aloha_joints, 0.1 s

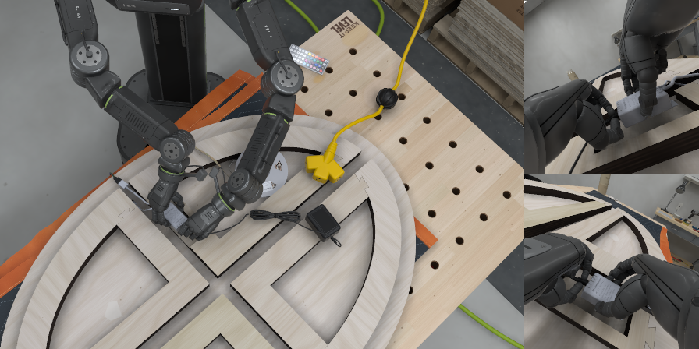R joints 86 -12 -99 45 -129 73 -66, 666 103 73, 22 25 -94, 77 -64 0, 35, tips 15 14 105, 20 62 105, 5 61 105, -9 36 47, -18 35 42. L joints 68 33 -72 55 125 -35 -45, 701 135 61, 16 -48 -86, -73 53 -43, 2, tips 15 -26 91, 16 -43 91, 6 -38 52, -8 -36 47, -18 -35 43. Torso joints 766. Camera 1195 257 1643, -39 4 -92, -5 100 6
[1.180, 0.573, -1.250, 0.967, 2.173, -0.610, -0.788, 0.02, 0.015, -0.026, 0.091, 0.016, -0.043, 0.091, 0.006, -0.038, 0.052, -0.008, -0.036, 0.047, -0.018, -0.035, 0.043, 1.499, -0.215, -1.733, 0.785, -2.246, 1.268, -1.156, 0.43, 0.015, 0.014, 0.105, 0.020, 0.062, 0.105, 0.005, 0.061, 0.105, -0.009, 0.036, 0.047, -0.018, 0.035, 0.042, 0.766]

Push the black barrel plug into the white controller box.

[1.180, 0.569, -1.248, 0.960, 2.174, -0.613, -0.791, 0.00, 0.017, -0.030, 0.089, 0.017, -0.038, 0.088, 0.005, -0.038, 0.052, -0.009, -0.036, 0.048, -0.018, -0.035, 0.043, 1.499, -0.216, -1.733, 0.784, -2.246, 1.268, -1.157, 0.24, 0.015, 0.038, 0.098, 0.019, 0.050, 0.102, 0.004, 0.052, 0.102, -0.009, 0.036, 0.047, -0.018, 0.035, 0.042, 0.766]
